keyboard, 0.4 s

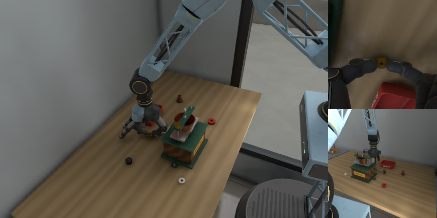R -109 752 746, 0 100 0, -99 0 15, 17, tips 0 -22 158, 30 119 162, 0 18 160, -30 119 162. Camera 767, -4 63 77, 100 6 0

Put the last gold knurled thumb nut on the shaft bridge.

> d15 r69 s3 q3 x15 thumb 0 2 -1 index 0 -10 6 middle 0 -3 0 ring 0 -10 6
